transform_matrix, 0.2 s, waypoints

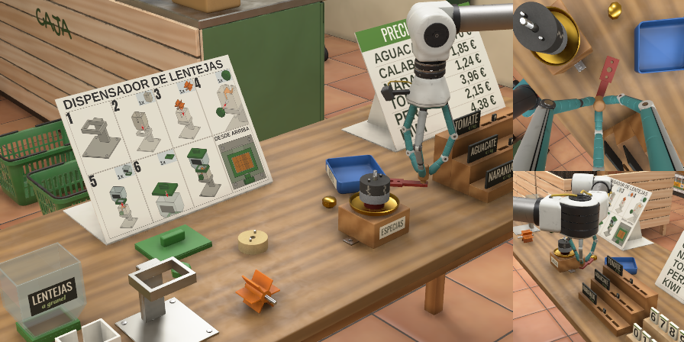R 502 -222 90, -1 0 -100, 33 -94 0, 15, tips 0 -13 198, 13 8 199, -11 7 199. Camera -355 1088 818, 65 -63 -43, -71 -71 -3
matrix: 0.945 0.328 -0.005 0.502 0.328 -0.945 0.001 -0.222 -0.005 -0.003 -1.000 0.090; gripper: 0.015; thumb: 0.000 -0.013 0.198; index: 0.013 0.008 0.199; middle: -0.011 0.007 0.199

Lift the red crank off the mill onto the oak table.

matrix: 0.970 0.243 -0.002 0.501 0.243 -0.970 -0.003 -0.222 -0.003 0.002 -1.000 0.053; gripper: 0.035; thumb: 0.000 0.014 0.187; index: -0.025 -0.015 0.178; middle: 0.025 -0.014 0.180
